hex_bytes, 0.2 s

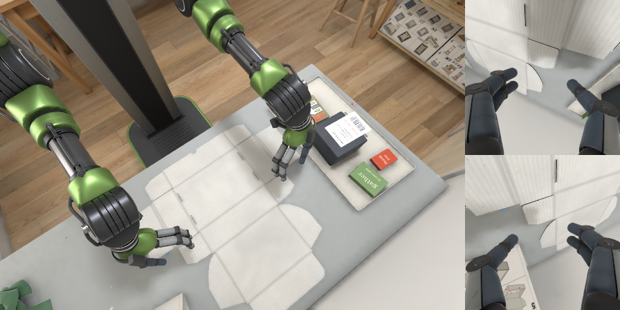R -185 631 -2, 50 86 -13, 78 -38 51, 79, tips 0 -49 146, 12 47 147, -12 47 147. L 129 630 219, -5 86 -51, 74 38 56, 79, tips 0 49 146, 12 -47 147, -12 -47 147. Base. Camera 1497, -6 92 38, 100 6 0

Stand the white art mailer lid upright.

83B7C98928008008005ED80080080080080080080080080083A84A8928008008005E6800800800800800800800800800800800800
